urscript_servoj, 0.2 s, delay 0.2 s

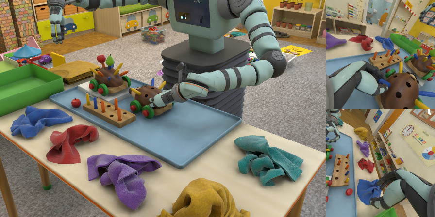R joints 77 56 -37 79 108 -90 22, 638 -215 267, -1 0 -100, 77 64 0, 32, tips 13 17 105, 20 61 105, 5 62 106. L joints 43 53 -37 88 126 -64 41, 513 144 82, -46 -75 -48, -88 34 32, 5, tips 12 -30 104, 20 -49 105, 5 -47 105. Torso joints 193. Base. Camera 1284 852 609, -66 -58 -47, -65 76 -1
servoj([1.3419, 0.9760, -0.6402, 1.3804, 1.8789, -1.5763, 0.3759]) # right
rq_move(155) # right
set_thumb([0.013, 0.017, 0.105]) # right
set_index([0.020, 0.061, 0.105]) # right
set_middle([0.005, 0.062, 0.106]) # right
servoj([0.7591, 0.9276, -0.6432, 1.5362, 2.1907, -1.1107, 0.7190]) # left
rq_move(238) # left
set_thumb([0.012, -0.030, 0.104]) # left
set_index([0.020, -0.049, 0.105]) # left
set_middle([0.005, -0.047, 0.105]) # left
set_torso([0.193])
set_base([0.000, 0.000, 0.0000])

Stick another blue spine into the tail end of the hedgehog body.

rq_move(227) # left
set_thumb([0.012, -0.028, 0.104]) # left
set_index([0.020, -0.052, 0.105]) # left
set_middle([0.005, -0.048, 0.105]) # left
set_base([0.000, 0.000, -0.0002])
